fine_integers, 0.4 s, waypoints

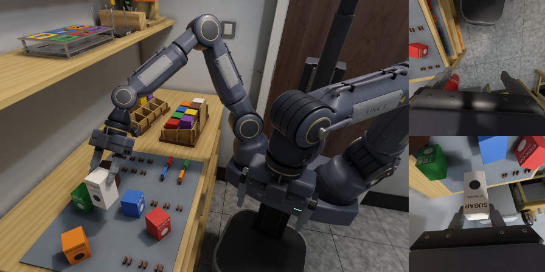R 489 -473 197, 66 7 -74, -10 100 1, 49. L 445 -33 267, 0 0 -100, 0 100 0, 110. Base. Camera 777 -37 655, -75 -34 -57, -44 89 5
48869,-47347,19701,-1147,24080,524,4902,44461,-3330,26717,-3,-31394,-26,11000,0,0,0

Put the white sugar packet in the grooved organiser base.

41842,-61379,22004,3702,23865,-1453,4541,44488,-3341,26710,-3,-31404,-29,11000,-20,-9,0
